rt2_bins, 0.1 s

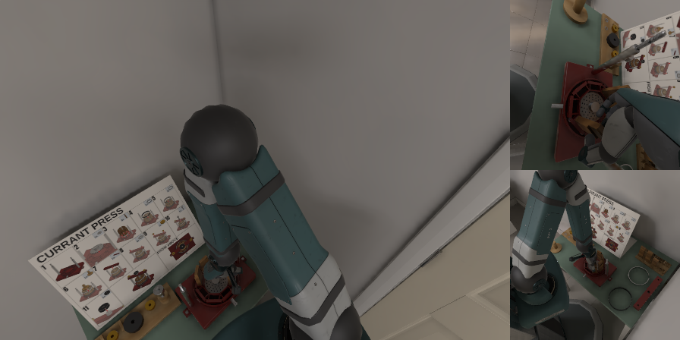R 323 104 88, 3 -49 -87, 34 82 -45, 24, tips 16 20 107, 16 74 108, 6 44 74. Base. Camera 14 143 885, 64 -26 -72, -38 -93 0

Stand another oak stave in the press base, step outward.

0 128 128 138 128 128 128 193 128 128 128 128 128 128 128 128 128 128 128 128
